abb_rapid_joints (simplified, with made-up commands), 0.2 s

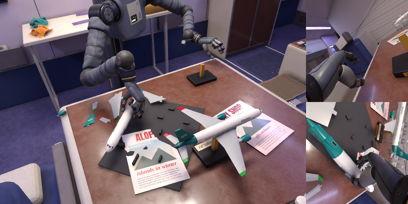R joints 10 43 19 107 27 -103 -35, 431 -546 818, -25 -53 -81, 90 19 -40, 33, tips 14 22 124, 24 70 125, 7 69 125, -9 40 58, -21 40 53. L joints 46 47 -78 113 -31 -54 93, 591 122 810, 69 -14 -71, -69 14 -71, 58, tips 15 -10 124, 24 -83 126, 6 -83 125, -10 -40 66, -21 -39 59. Torso joints 588. Base. Camera 922 -1096 1444, -43 65 -62, 86 51 -7
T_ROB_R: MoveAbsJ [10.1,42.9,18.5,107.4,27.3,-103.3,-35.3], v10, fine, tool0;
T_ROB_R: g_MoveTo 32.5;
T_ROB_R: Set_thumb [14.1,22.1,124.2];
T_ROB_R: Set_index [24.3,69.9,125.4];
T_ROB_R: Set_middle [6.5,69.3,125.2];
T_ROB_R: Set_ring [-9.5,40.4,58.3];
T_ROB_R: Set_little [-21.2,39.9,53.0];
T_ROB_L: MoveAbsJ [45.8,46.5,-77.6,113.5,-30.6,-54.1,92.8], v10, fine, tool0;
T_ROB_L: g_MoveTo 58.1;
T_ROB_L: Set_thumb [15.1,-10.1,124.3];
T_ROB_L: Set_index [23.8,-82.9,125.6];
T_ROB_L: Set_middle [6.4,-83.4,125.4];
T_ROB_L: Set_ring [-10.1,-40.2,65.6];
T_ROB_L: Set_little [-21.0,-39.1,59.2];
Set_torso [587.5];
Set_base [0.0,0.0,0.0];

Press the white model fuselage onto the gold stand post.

T_ROB_R: MoveAbsJ [10.6,43.3,18.6,107.9,27.7,-104.2,-35.2], v40, fine, tool0;
T_ROB_R: g_MoveTo 17.8;
T_ROB_R: Set_thumb [17.2,49.7,115.8];
T_ROB_R: Set_index [22.1,53.8,121.2];
T_ROB_R: Set_middle [5.8,56.8,120.2];
T_ROB_R: Set_ring [-10.0,41.3,56.6];
T_ROB_R: Set_little [-21.1,40.7,52.2];
T_ROB_L: MoveAbsJ [45.8,46.6,-77.6,113.5,-30.7,-54.1,92.9], v10, fine, tool0;
T_ROB_L: g_MoveTo 58.4;
T_ROB_L: Set_thumb [15.3,-9.9,124.3];
T_ROB_L: Set_index [23.8,-83.1,125.6];
T_ROB_L: Set_middle [6.1,-84.0,125.4];
T_ROB_L: Set_ring [-10.2,-40.3,65.6];
T_ROB_L: Set_little [-20.7,-39.1,59.1];
